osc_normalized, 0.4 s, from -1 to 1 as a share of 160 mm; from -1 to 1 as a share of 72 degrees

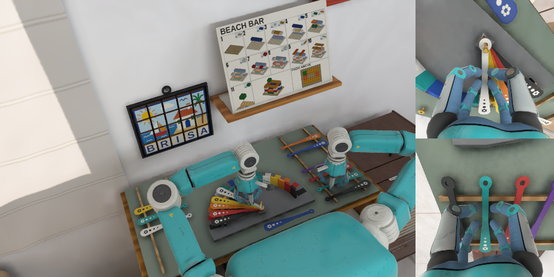R 345 -309 32, 0 -1 -100, 71 -71 1, 32, tips 0 -23 123, 22 0 123, 0 23 123, -23 0 123. L 391 19 63, -2 2 -100, -99 15 3, 18, tips 0 16 121, 16 0 122, 0 -16 121, -15 0 121. Base. Camera -361 352 1061, 73 -21 -64, -36 -93 -11

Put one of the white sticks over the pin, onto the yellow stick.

[0.000, 0.000, 0.000, 0.000, 0.000, 0.000, 0.49, 0.000, 0.000, 0.000, 0.000, 0.000, 0.000, 0.000, 0.000, 0.000, 0.000, 0.000, 0.000, 0.006, 0.004, 0.016, 0.000, 0.000, 0.000, 0.38, 0.000, 0.025, 0.004, 0.006, 0.000, 0.004, 0.000, -0.006, 0.004, -0.028, 0.000, 0.006, 0.000, 0.000, 0.000]
